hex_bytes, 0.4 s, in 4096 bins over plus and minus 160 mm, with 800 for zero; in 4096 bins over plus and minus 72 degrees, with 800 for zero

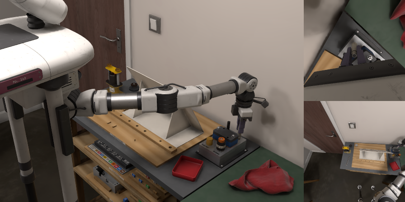R 380 913 1358, 0 100 1, 7 1 -100, 15. Base. Camera 1018, 0 50 87, 100 0 0

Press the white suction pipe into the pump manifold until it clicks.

7FD80387C800800800FFF800800800
